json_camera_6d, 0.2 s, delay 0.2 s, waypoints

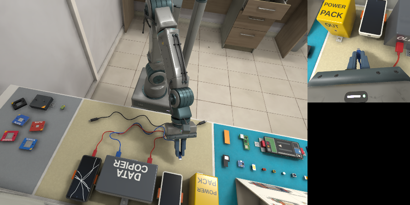R 102 195 651, 3 95 30, -99 7 -12, 10. Base. Camera 700, 6 -57 -82
{"arm": {"position": [0.102, 0.195, 0.651], "rotation": [0.132, 0.295, -0.946, -0.991, 0.065, -0.118], "gripper": 0.010}, "base": [0.000, 0.000, 0.000]}

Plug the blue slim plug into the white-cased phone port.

{"arm": {"position": [0.095, 0.202, 0.643], "rotation": [0.045, 0.295, -0.954, -0.998, -0.024, -0.055], "gripper": 0.000}, "base": [0.000, 0.000, 0.000]}
